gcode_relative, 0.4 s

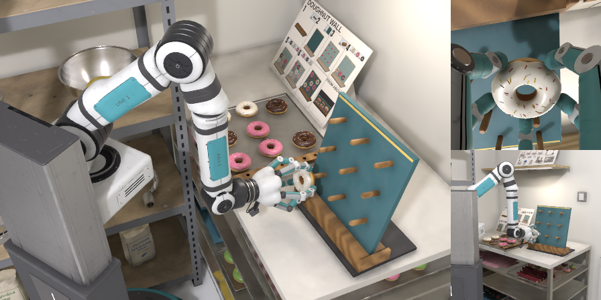R 388 -421 134, 84 -50 -23, 41 28 87, 72, tips 0 -44 146, 42 -14 146, 26 36 146, -26 36 146, -42 -14 147. Base. Camera -563 -835 1146, 62 43 -66, 54 -84 -3

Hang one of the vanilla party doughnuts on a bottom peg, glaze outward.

G91 G1 X12.8 Y-5.1 Z-0.8 A0.0 B0.0 C-0.5 S57.4
M100 (index) -1.4 -1.1 -0.1
M100 (middle) 0.3 -1.1 -0.1
